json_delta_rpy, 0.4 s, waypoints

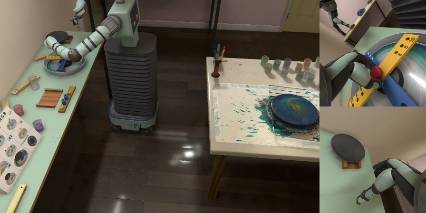R 474 -139 165, 0 1 -100, 71 -70 0, 81, tips 13 -10 103, 18 89 104, 3 90 105. L 486 176 81, 0 1 -100, 6 100 1, 43, tips 13 -11 104, 18 -67 105, 4 -67 105. Base. Camera -535 1916 1376, 10 -70 -71, -99 -14 0

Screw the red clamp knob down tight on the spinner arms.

{"right": {"position": {"x": 0.1, "y": -0.2, "z": 0.0}}, "left": {"position": {"x": -0.8, "y": 0.1, "z": -0.5}, "rotation": {"roll": -0.4, "pitch": -0.1, "yaw": 46.8}, "thumb": {"thumb_x": 0.1, "thumb_y": -0.5, "thumb_z": 0.0}, "index": {"index_x": 0.0, "index_y": -0.3, "index_z": 0.0}}, "base": {"forward": 0.0, "left": 0.2, "turn_left": 0.0}}
